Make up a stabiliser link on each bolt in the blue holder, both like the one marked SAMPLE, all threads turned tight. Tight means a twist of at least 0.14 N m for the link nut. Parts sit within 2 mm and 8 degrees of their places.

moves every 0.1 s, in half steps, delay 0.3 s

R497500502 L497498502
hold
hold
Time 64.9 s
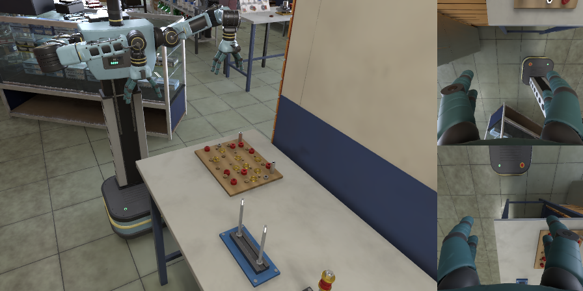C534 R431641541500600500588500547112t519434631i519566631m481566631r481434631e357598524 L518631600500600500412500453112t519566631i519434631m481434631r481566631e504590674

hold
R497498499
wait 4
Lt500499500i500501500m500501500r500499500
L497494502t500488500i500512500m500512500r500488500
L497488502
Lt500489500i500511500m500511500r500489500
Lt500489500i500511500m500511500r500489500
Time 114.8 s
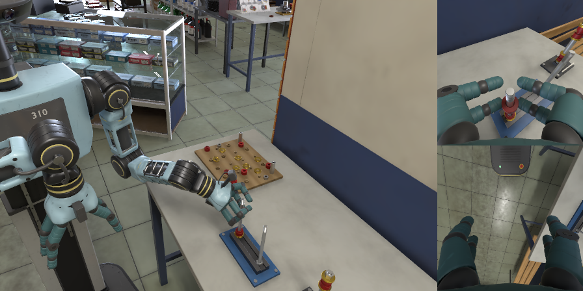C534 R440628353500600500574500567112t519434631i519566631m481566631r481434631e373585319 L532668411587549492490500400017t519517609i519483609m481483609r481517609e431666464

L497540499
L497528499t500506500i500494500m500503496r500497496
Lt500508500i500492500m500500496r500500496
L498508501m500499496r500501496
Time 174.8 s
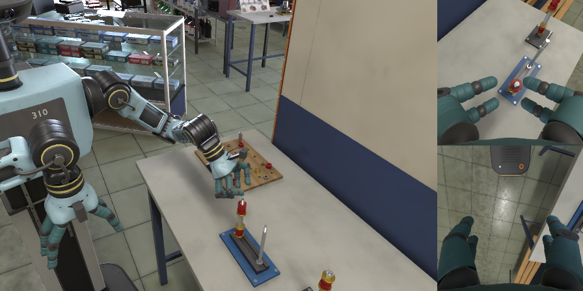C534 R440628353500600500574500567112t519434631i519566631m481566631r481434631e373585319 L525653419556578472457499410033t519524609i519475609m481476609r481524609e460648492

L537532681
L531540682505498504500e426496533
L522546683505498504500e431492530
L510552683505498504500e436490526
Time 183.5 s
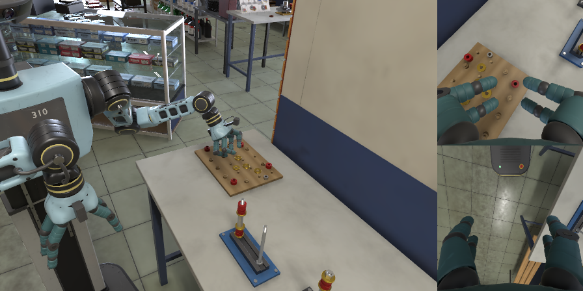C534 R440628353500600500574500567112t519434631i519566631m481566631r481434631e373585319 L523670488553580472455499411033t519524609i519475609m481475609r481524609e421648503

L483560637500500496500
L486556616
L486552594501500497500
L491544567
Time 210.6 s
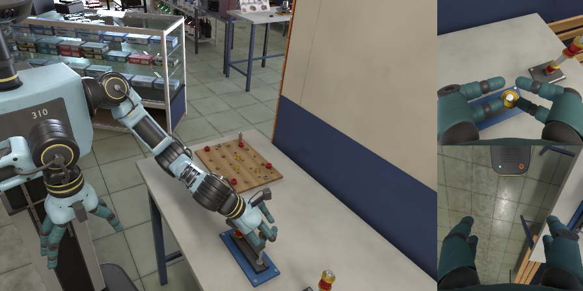C534 R440628353500600500574500567112t519434631i519566631m481566631r481434631e373585319 L543663387575566510513500401013t519515609i519486609m481483610r481517611e471650449

L496584500m500506497e452530495
L496588500r500494496e452528488
L496584500m500506496e454524484
L496572500m500507496e458520482
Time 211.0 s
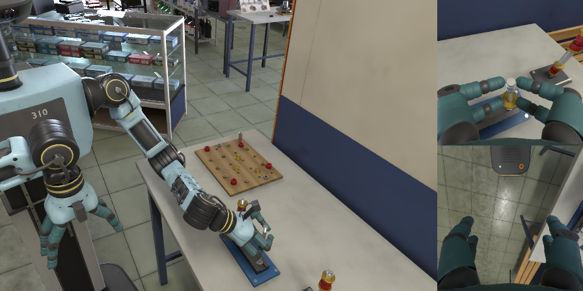C534 R440628353500600500574500567112t519434631i519566631m481566631r481434631e373585319 L543671387582556511513500401013t519515609i519486609m481483611r481517611e466654450

L496558500m500507495r500493495e470512486
L496544500
L498530501t500506500i500494500m500502495r500499495
L498518501t500511500i500489501m500495496r500505496
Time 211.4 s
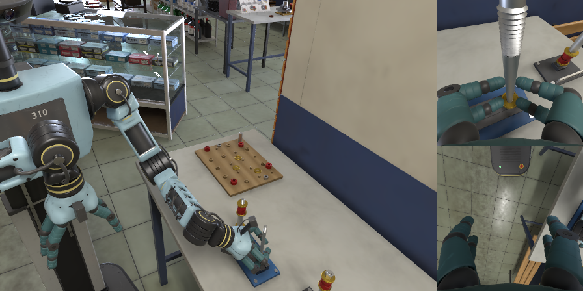C534 R440628353500600500574500567112t519434631i519566631m481566631r481434631e373585319 L543684387583555511513500401013t519515609i519486609m481483611r481516611e459658448

Lt500510501m500494497r500507497
Li500493501m500492499r500508500
Lm500494502r500506502
Lr500504502
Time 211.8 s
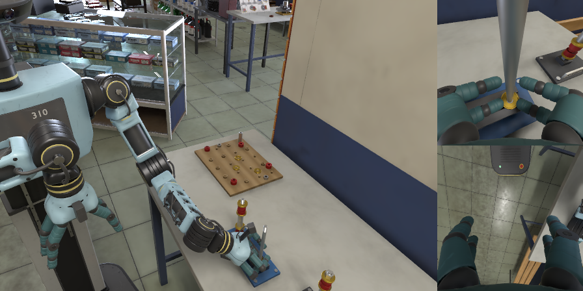C534 R440628353500600500574500567112t519434631i519566631m481566631r481434631e373585319 L543689387583555511513500401026t519522609i519479609m481482608r481518607e457659447

Lm500498502r500502502
hold
Lm500499501r500501501
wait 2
L480494498
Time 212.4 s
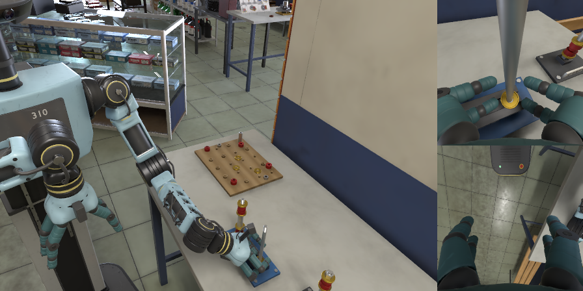C534 R440628353500600500574500567112t519434631i519566631m481566631r481434631e373585319 L542689387583555511513500401034t519525610i519475610m481475610r481525610e457659447

L462488496m500501500r500499500
L436482493t500498499i500503499m500504499r500496499
L415474493t500501500i500500499m500501500r500499500
L390464499t500498498i500504498m500504498r500496498
L372458515t500500499i500499500m500499500r500501500
L377458557500500504500
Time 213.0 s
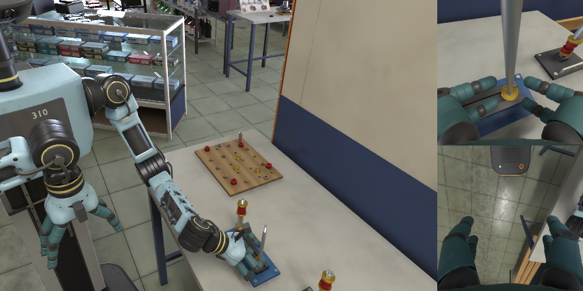C534 R440628353500600500574500567112t519434631i519566631m481566631r481434631e373585319 L538688387583555511513500401034t519525610i519475610m481475610r481525610e454660448

L398462605500498507500t500500501e422518590
L436470645501498509500e429508616
L469478671499496510500e440494633
L497486682501496509500e454478641
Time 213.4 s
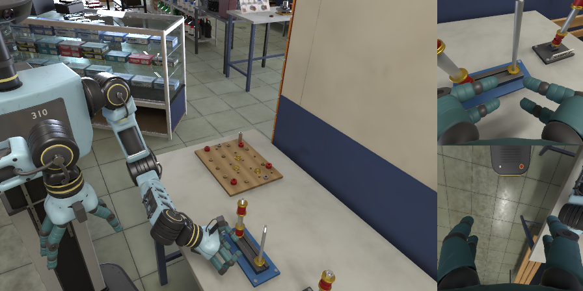C534 R440628353500600500574500567112t519434631i519566631m481566631r481434631e373585319 L518681390582556510512499401032t519524609i519476609m481476609r481524609e442665457

L516492685501496509500e460462642
L529498683501498509500e463450635
L537502681501498509500e464440625
L545506678501498509500e464436611
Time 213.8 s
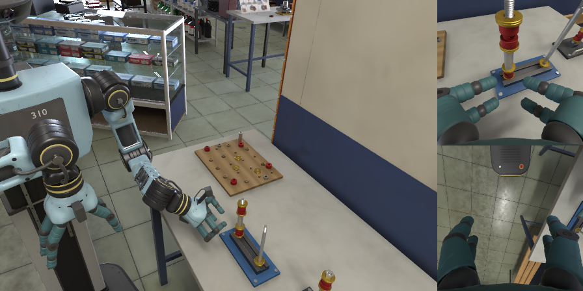C534 R440628353500600500574500567112t519434631i519566631m481566631r481434631e373585319 L513679412579560509513499401033t519524610i519475609m481476609r481524609e435664473

L548510676501498509500e467434597
L550514667500498507500e471438580
L549516656500498507500e480444565
L544520633499498506500e488454548
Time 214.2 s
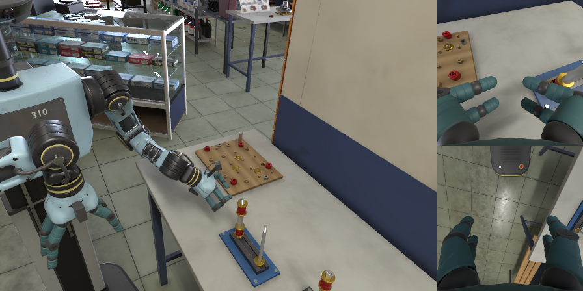C534 R440628353500600500574500567112t519434631i519566631m481566631r481434631e373585319 L518680441576565510513499401033t519524610i519475609m481476609r481524609e429656494

L538524611500498504500e495464537
L528526582499498503500
L518526555
L508518531
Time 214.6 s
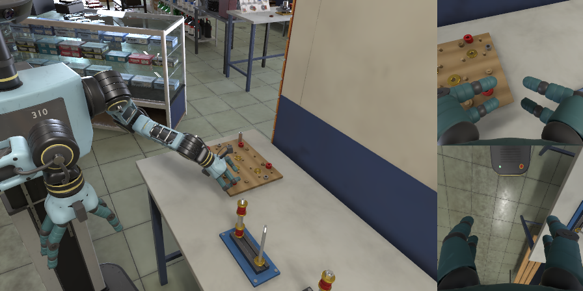C534 R440628353500600500574500567112t519434631i519566631m481566631r481434631e373585319 L526683466572568510514500401033t519524610i519475609m481476609r481524609e425646506

L502510515
hold
hold
hold
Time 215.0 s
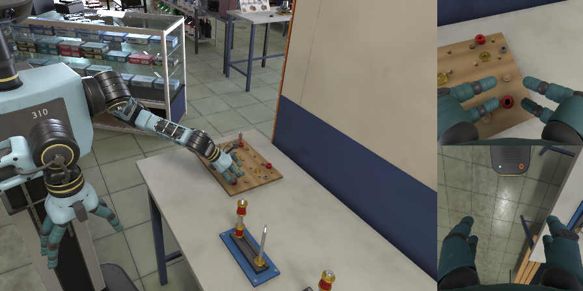C534 R440628353500600500574500567112t519434631i519566631m481566631r481434631e373586319 L530688476571569510515499401033t519524610i519475609m481476609r481524609e424643509

L497510499
L497520499501500502500
L497530499
L498534501
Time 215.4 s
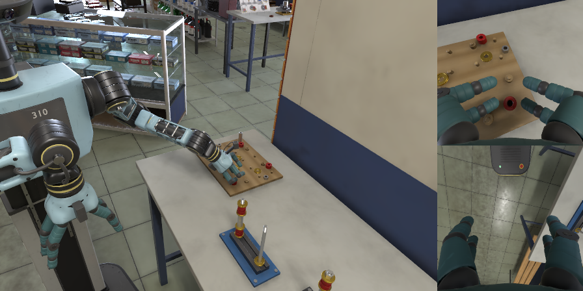C534 R440628353500600500574500567112t519434631i519566631m481566631r481434631e373586319 L530688477571569510515499401033t519524610i519475609m481476609r481524609e424644508

L498530501
L498522501
L497512499
hold
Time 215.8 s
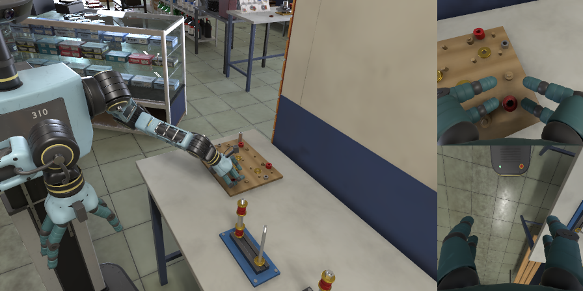C534 R440628353500600500574500567112t519434631i519566631m481566631r481434631e373586319 L530693477571570511515500401033t519524610i519475609m481476609r481524609e424645507

hold
Lt500496500i500505500m500505500r500495500
hold
Lt500494500m500505500r500495500
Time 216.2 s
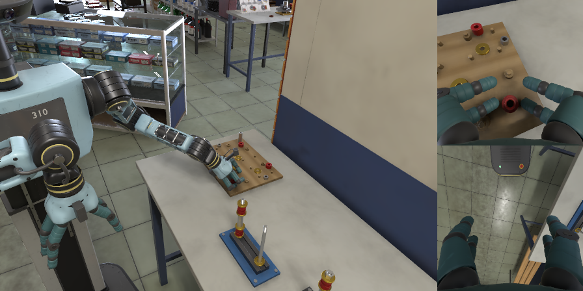C534 R440628353500600500574500567112t519434631i519566631m481566631r481434631e373586319 L530695477571570511515500401033t519524610i519475609m481476609r481524609e424646506

Lt500497500i500503500r500498500
Lt500496497i500505497m500505497r500495497
Lt500494495i500510494m500510494r500490494
Lt500493495i500511493m500512493r500488493
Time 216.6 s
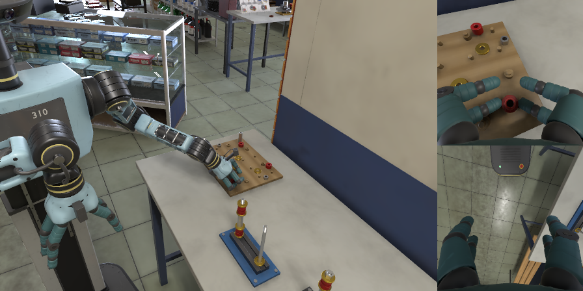C534 R440628353500600500574500567112t519434631i519566631m481566631r481434631e373586319 L530695477571570511515500401024t519519610i519480609m481480609r481520609e424646506

Lt500496498i500507496m500509495r500491495
Lt500503503i500496504m500500501r500500501
Li500493506
Lm500501501r500499501
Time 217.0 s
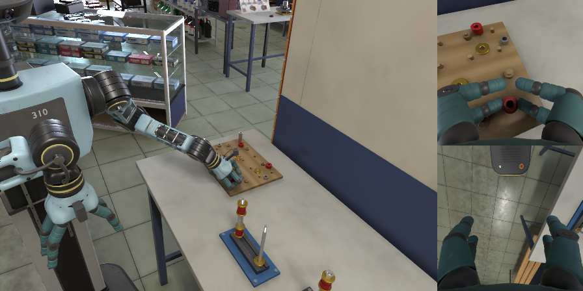C534 R440628353500600500574500567112t519434631i519566631m481566631r481434631e373586319 L530695477571570511515500401007t519513606i519490603m481483608r481517608e424646506

hold
hold
L498484501e503492508
L501468497m500503499r500497499e508488512
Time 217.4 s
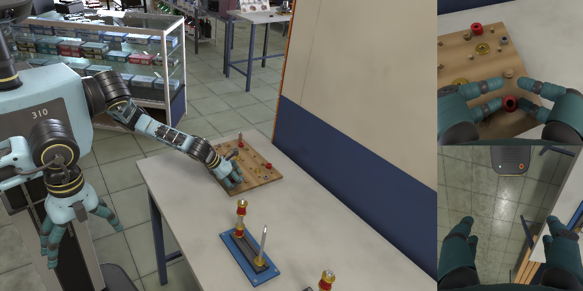C534 R440628353500600500574500567112t519434631i519566631m481566631r481434631e373586319 L530695477571570511515500401018t519517609i519483609m481481610r481519610e424646506

L512450485e523490509
L529440467e546500502
L550432444r500496499e576510489
L567428422m500504498r500496498e601514476
L577424401e623514462
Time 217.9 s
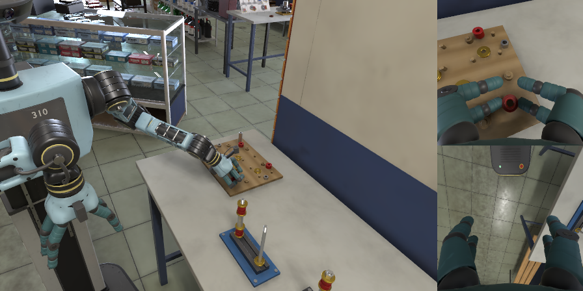C534 R440628353500600500574500567112t519434631i519566631m481566631r481434631e373585319 L531692476571570511515500401018t519517609i519483609m481482610r481518610e425645507

L580420387499502498500e636508449
L574418375e639502435
L566416365m500504497r500496497e636494423
L553418357m500505497e627490409
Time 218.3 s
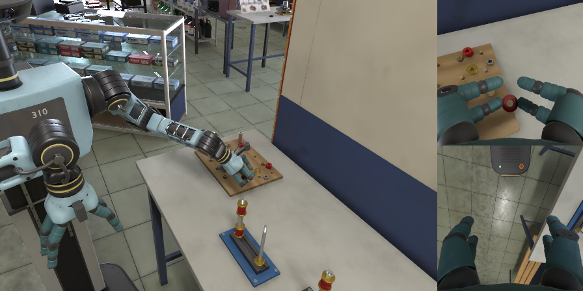C534 R440628353500600500574500567112t519434631i519566631m481566631r481434631e373585319 L540681466571570511515500401018t519517609i519483609m481482610r481518610e439646504

L541420353e615488398
L525424349m500505497r500495497
L508426345500502500500
L492430342
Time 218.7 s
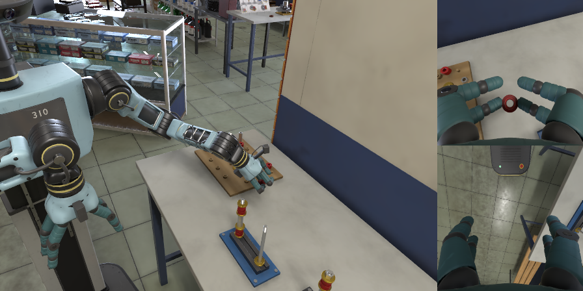C534 R440628353500600500574500567112t519434631i519566631m481566631r481434631e373585319 L553668442571570510514500401018t519517609i519483609m481482610r481518610e465646489

L476436340m500505497
L464444347
L456452360e521486384
L454464380
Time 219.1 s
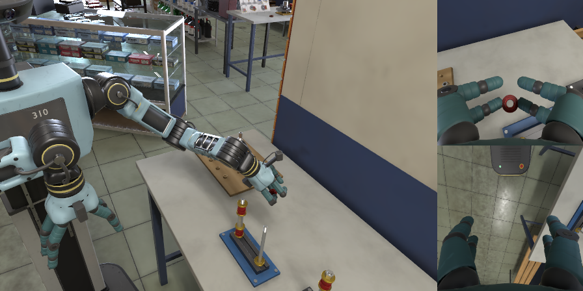C534 R440628353500600500574500567112t519434631i519566631m481566631r481434631e373585319 L555658421571570511514501401018t519517609i519483609m481482609r481518609e475645474

L457478402m500506497r500494497
L464492428499502498500
L472504449
L482506471
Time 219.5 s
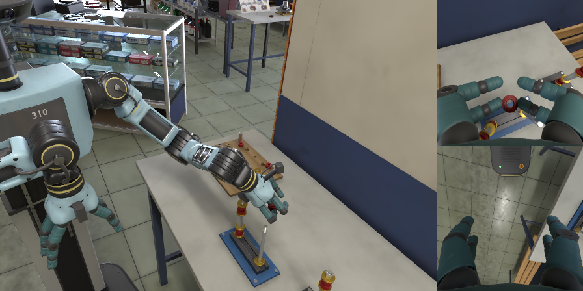C534 R440628353500600500574500567112t519434631i519566631m481566631r481434631e373585319 L549650396571570510514501401018t519517609i519483609m481482609r481518610e479643452

Lr500494496
Lm500506496
hold
hold
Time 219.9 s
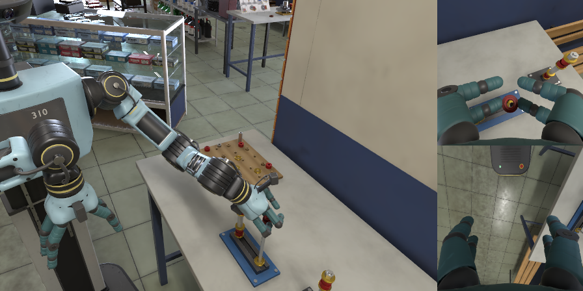C534 R440628353500600500574500567112t519434631i519566631m481566631r481434631e373585319 L545651388571569510513500401018t519517609i519483609m481482609r481518610e478644447

L497502499r500493496
L497506499
L497510499
L498512501
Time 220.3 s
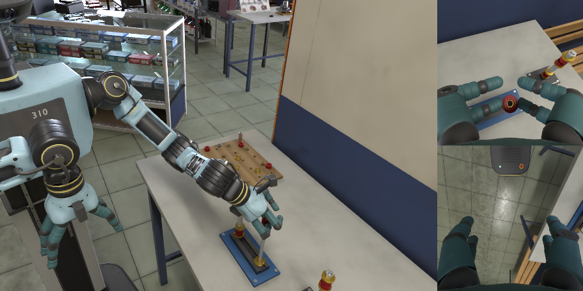C534 R440628353500600500574500567112t519434631i519566631m481566631r481434631e373585319 L545651388571569510513500401018t519517609i519483609m481483609r481518609e478644447

L498512501m500507497
L497512502
L496516500
L496522500
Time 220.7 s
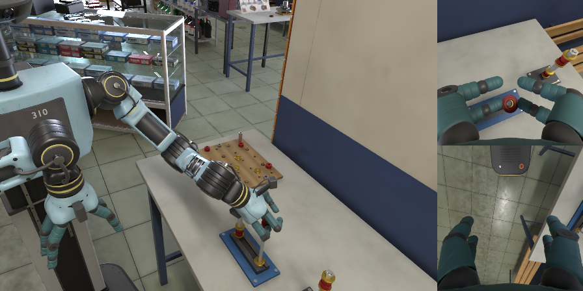C534 R440628353500600500574500567112t519434631i519566631m481566631r481434631e373585319 L545653388571569510513500401018t519517609i519483609m481483609r481518609e478644447

L497528499500500493500m500507496r500492496
L497534499501500487500
L496536500502502480500e473528510
L496540500503502475500e462536508
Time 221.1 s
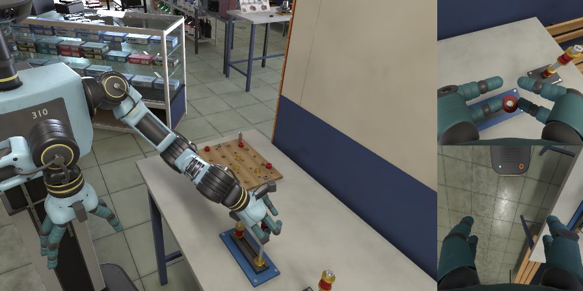C534 R440628353500600500574500567112t519434631i519566631m481566631r481434631e373585319 L545656388571569510513500401018t519517609i519483609m481483609r481518609e477645448

L493550500502502473500e453542504
L494562502503500475500e449540502
L496578500503500482500e448536497
L496588500e450532492
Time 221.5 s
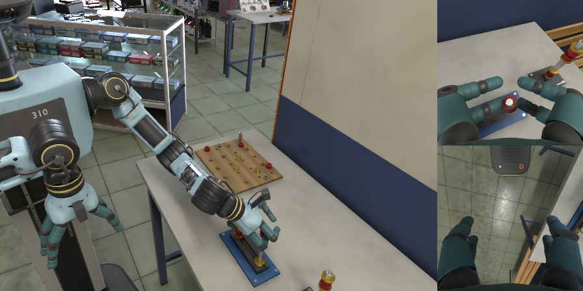C534 R440628353500600500574500567112t519434631i519566631m481566631r481434631e373585319 L545662388578562510513500401018t519517609i519483609m481482609r481517609e473649450

L496588500501500494500m500508495e451528486
L496582500e453524482
L496570500e459520481
L496560500e471514485
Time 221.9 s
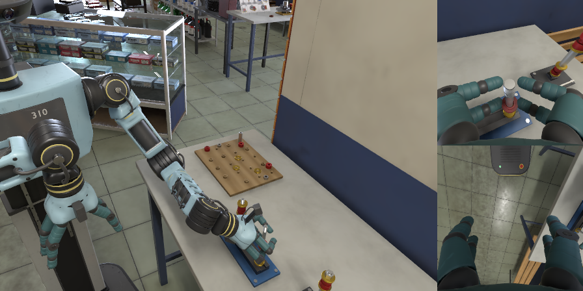C534 R440628353500600500574500567112t519434631i519566631m481566631r481434631e373585319 L545675388584554511513500401018t519517609i519483609m481482609r481517609e464656449

L496544500e482508490
L498530501t500506500i500494500m500502496r500498496
L498518501t500507500i500492500m500499496r500501497
Li500493500m500498496r500502497
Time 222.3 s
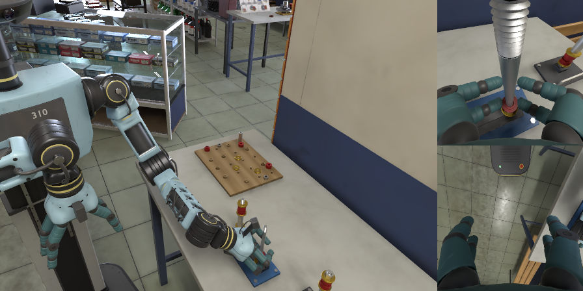C534 R440628353500600500574500567112t519434631i519566631m481566631r481434631e373585319 L545686388584553511513500401018t519517609i519483609m481482609r481517609e458659447

Lt500503500m500498498r500503498
Lm500498499r500503499
Lm500497501r500504501
Lm500496503r500504503
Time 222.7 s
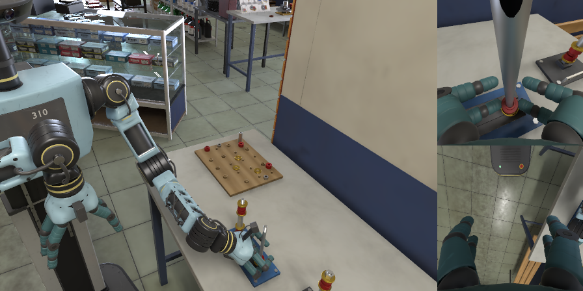C534 R440628353500600500574500567112t519434631i519566631m481566631r481434631e373585319 L545688388584553511513500401031t519524609i519476609m481480606r481519607e458659447

hold
hold
hold
hold
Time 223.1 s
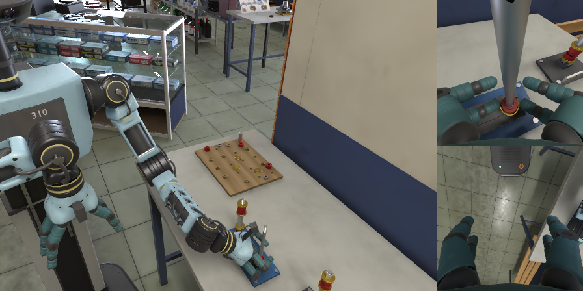C534 R440628353500600500574500567112t519434631i519566631m481566631r481434631e373585319 L545688388584553511513500401033t519524609i519475609m481477608r481523608e458659447

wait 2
L498482501
L497464502i500501500m500501500
L497438502t500498499i500504499m500503499r500497499
L498416504t500500499i500501500m500501500r500500499
L504390507t500498499i500503499m500503499r500497499
L512372516t500500501i500499500m500499500r500500501e531484497
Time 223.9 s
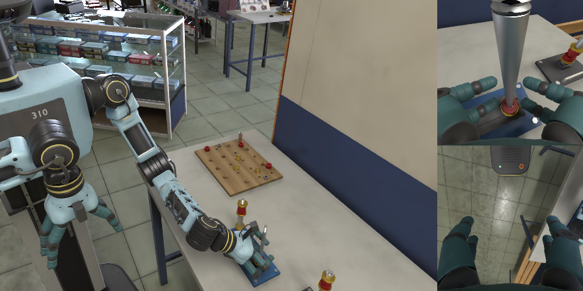C534 R440628353500600500574500567112t519434631i519566631m481566631r481434631e373585319 L545686388584553511513500401033t519524609i519475609m481476609r481524609e458659447

L528360537500502500500t500500501r500500501e543478508
L546358558500506500500m500499501
L563368583501508502500
L574380605501510502500
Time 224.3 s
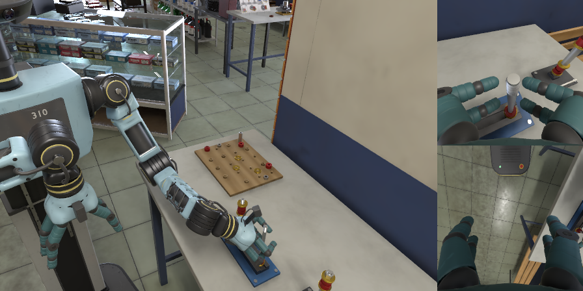C534 R440628353500600500574500567112t519434631i519566631m481566631r481434631e373585319 L545671388584553510513500401029t519523608i519478609m481478608r481522609e460658447

L577400621499510503500e549470561
L578416633499512503500e542470573
L574436645499512503500e529472583
L568454656501514502500e516478589
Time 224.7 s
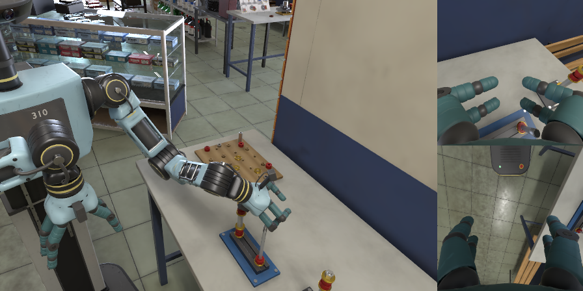C534 R440628353500600500574500567112t519434631i519566631m481566631r481434631e373585319 L554651399584554507509500400031t519523609i519477609m481477609r481523609e467654451

L558476662501514502500e500484593
L550494667501514502500e487490591
L536516669499514503500e470498588
L525534669499512503500e459504581
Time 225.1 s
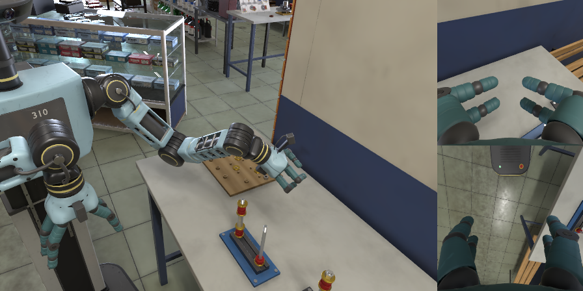C534 R440628353500600500574500567112t519434631i519566631m481566631r481434631e373585319 L568640424583556501501500400031t519523609i519476609m481477609r481523609e473649468

L511554666501512502500e447508574
L501568661501512502500e442510565
L490582656501510502500e438512559
L481592649501510502500
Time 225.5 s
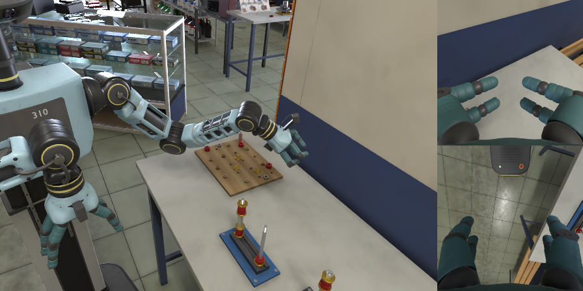C534 R440628353500600500574500567112t519434631i519566631m481566631r481434631e373585319 L574642447581558494493500400031t519523609i519476609m481477609r481523609e469649478

L477602643501508502500
L472608634501508502500
L469612619501508502500
L468610603501506502500
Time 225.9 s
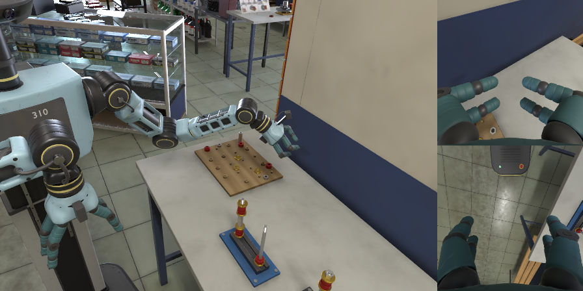C534 R440628353500600500574500567112t519434631i519566631m481566631r481434631e373586319 L573656474580559488486500401031t519523609i519476609m481477609r481523609e457651490

L473600584501504502500
L476588563
L482572542500502500500
L487556525
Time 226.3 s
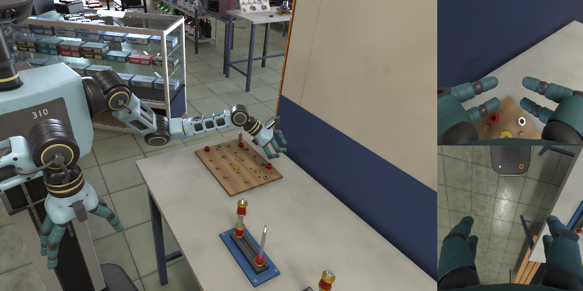C534 R440628353500600500574500567112t519434631i519566631m481566631r481434631e373586319 L570672491579560485481499402031t519523609i519476609m481477609r481523609e451652493

L491534513
hold
hold
hold
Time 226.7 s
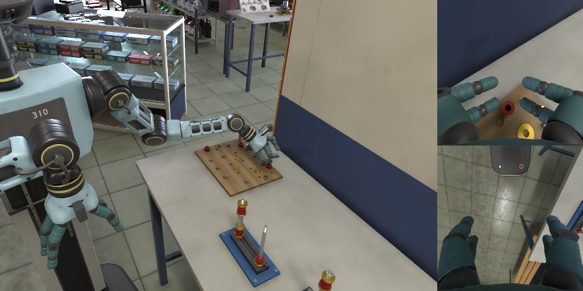C534 R440628353500600500574500567112t519434631i519566631m481566631r481434631e373586319 L567685499578560483480499402031t519523609i519476609m481477609r481523609e449653493

hold
L497506499
L497514499503500501500
L497522499
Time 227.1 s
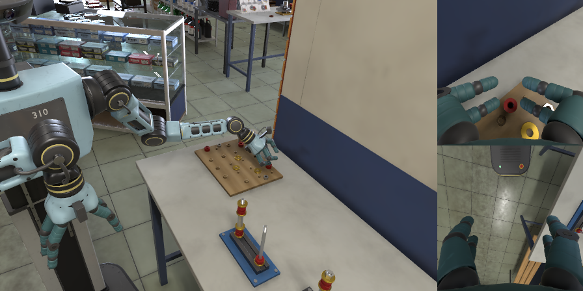C534 R440628353500600500574500567112t519434631i519566631m481566631r481434631e373586319 L567687500578560483480499402031t519523609i519476609m481477609r481523609e449653493

L497528499
L497528499
L497524499
L497518499
